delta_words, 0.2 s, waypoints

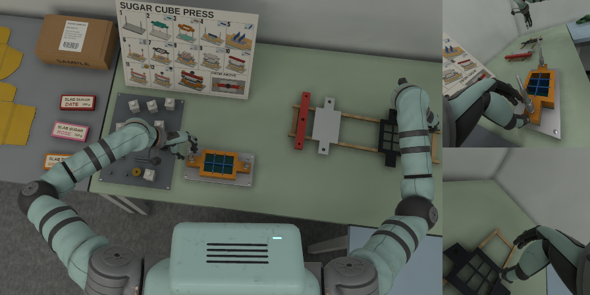R 578 1106 407, 0 100 0, 98 0 -19, 54, tips 13 6 105, 18 72 106, 4 73 105. L -104 1168 341, 26 91 -33, -79 0 -62, 28, tips 12 -19 104, 20 -60 105, 5 -60 105. Base. Camera 1234, 0 96 29, 100 0 0

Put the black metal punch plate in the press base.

R left 1 down 40 tipaway 0 close 1t500500500i500500500m500500500 L left 13 up 24 away 15 tipaway 0 close 4t500496500i500502500m500502500 B500500500
